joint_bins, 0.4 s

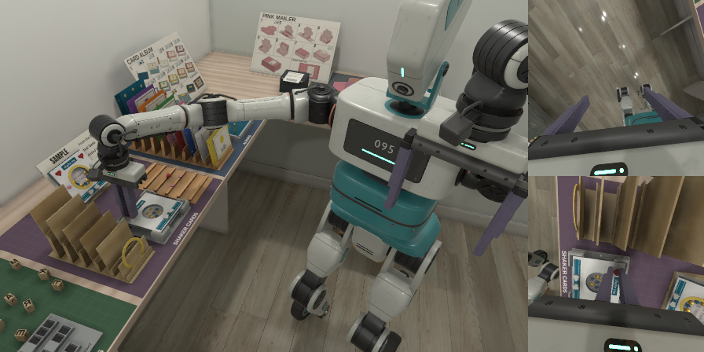R joints 81 48 -62 49 -109 102 -25, 562 -488 903, -1 0 -100, 39 -92 0, 15. L joints 156 27 -125 80 -36 104 -139, 400 187 1218, 0 0 -100, 0 -100 0, 128. Torso joints 311. Base. Camera 874 231 1603, -61 -49 -62, -65 75 4

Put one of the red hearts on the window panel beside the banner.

127 127 128 127 128 127 128 22 128 128 128 128 128 128 128 255 128 128 128 128
